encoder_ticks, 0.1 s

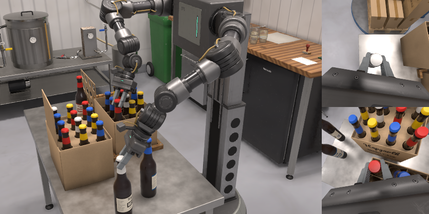R joints 93 -1 -121 102 -43 -36 -26, 532 62 273, 49 32 -81, 53 -85 -1, 29. L joints 88 55 -122 76 -24 -1 -77, 665 484 252, 55 -13 -83, -22 -98 1, 29. Torso joints 897. Base. Camera 980 1502 988, -38 -81 -44, -91 42 0
3110,2033,671,3206,1553,1639,1753,29,3054,2676,665,2916,1777,2042,1168,29,897,0,0,2048

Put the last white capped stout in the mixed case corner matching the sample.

3084,2032,658,3192,1575,1621,1731,0,3127,2704,678,2986,1706,2022,1181,0,898,0,0,2048
